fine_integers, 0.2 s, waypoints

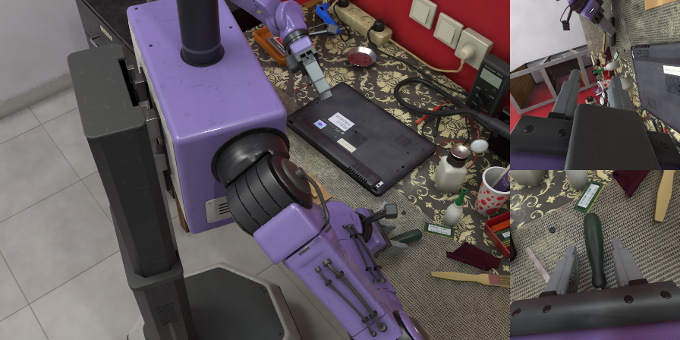R 404 -162 29, 77 -2 -64, -3 -100 0, 44. L 365 163 200, 10 -93 -34, 34 36 -87, 40. Base. Camera -107 -685 1096, 21 59 -78, 94 -34 -1
40441,-16182,2910,28362,-405,13284,4446,36467,16301,20048,3298,23442,-16033,3985,0,0,0

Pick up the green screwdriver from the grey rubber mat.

40394,-16153,1639,28378,-315,13294,4446,36468,16320,20031,3295,23451,-16038,3985,15,0,-2
